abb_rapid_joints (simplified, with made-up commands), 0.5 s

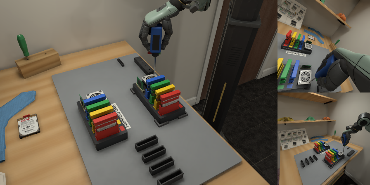R joints -89 -16 139 -37 -105 58, 198 294 217, 1 3 -100, 96 27 2, 35, tips 20 27 148, 30 81 150, 6 81 150, -14 52 68. Torso joints 829. Base. Camera 13 1063 649, 24 -72 -65, -95 -31 0
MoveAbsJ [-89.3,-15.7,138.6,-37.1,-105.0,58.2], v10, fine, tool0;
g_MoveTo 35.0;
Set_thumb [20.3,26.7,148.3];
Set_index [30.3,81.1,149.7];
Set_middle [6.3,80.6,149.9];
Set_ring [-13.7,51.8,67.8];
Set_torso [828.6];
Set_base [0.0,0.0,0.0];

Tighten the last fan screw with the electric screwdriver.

MoveAbsJ [-88.9,-16.5,137.1,-36.6,-103.0,59.4], v20, fine, tool0;
g_MoveTo 19.7;
Set_thumb [24.8,74.4,129.4];
Set_index [27.8,58.4,142.5];
Set_middle [6.8,56.5,138.8];
Set_ring [-13.7,51.9,67.8];
Set_base [-0.2,0.0,0.0];
